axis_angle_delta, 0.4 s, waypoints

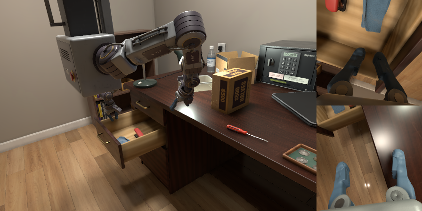R 334 -188 795, 5 50 -86, 100 -9 0, 72. L 158 266 609, 17 14 -98, -99 0 -17, 14. Base. Camera -218 -883 1194, 48 78 -40, 83 -55 -7

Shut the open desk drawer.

right position: 0.0 0.0 0.0; rotation: -0.98 0.17 -0.06 0.1
left position: -2.4 -2.7 0.2; rotation: -0.26 -0.96 -0.10 4.7; gripper: 0.9
base: 0.0 0.0 0.0
